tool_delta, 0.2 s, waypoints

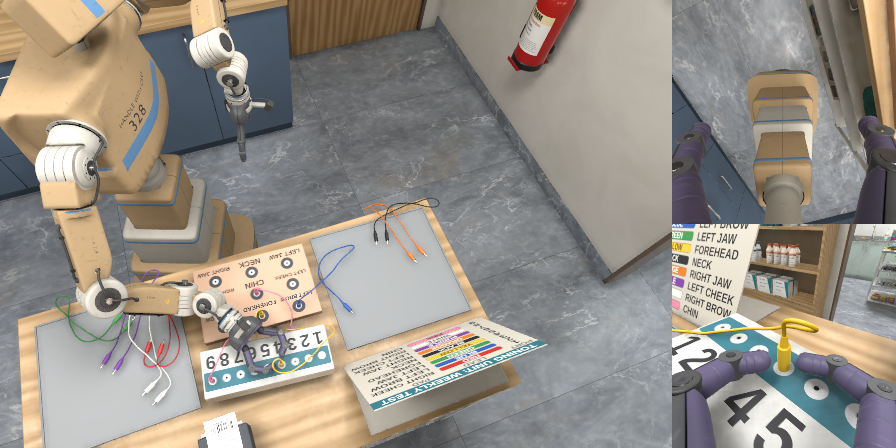R -98 1222 266, 79 21 -58, -60 2 -80, 19, tips 0 -18 130, 0 18 131. L -214 1044 844, 0 100 0, 0 0 -100, 126, tips 0 75 146, 0 -74 147. Base. Camera 1310, 3 88 48, 100 -3 0

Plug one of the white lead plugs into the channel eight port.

R522500474500495500501t500500500i500501500 L499500500500500500500 B500500500
